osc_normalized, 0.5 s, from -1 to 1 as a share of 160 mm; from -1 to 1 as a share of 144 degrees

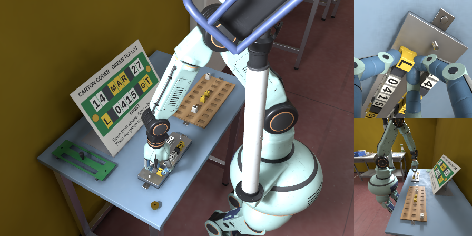R 224 315 47, 2 0 -100, 98 19 2, 11, tips 0 -25 147, 7 4 146, -6 4 146. Base. Camera -329 809 1049, 48 -52 -71, -74 -68 0

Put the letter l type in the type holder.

[0.000, 0.000, -0.039, 0.000, 0.000, 0.000, 1.00, 0.000, -0.039, 0.023, 0.049, 0.037, 0.036, -0.054, 0.036, 0.029, 0.000, 0.000, 0.000]
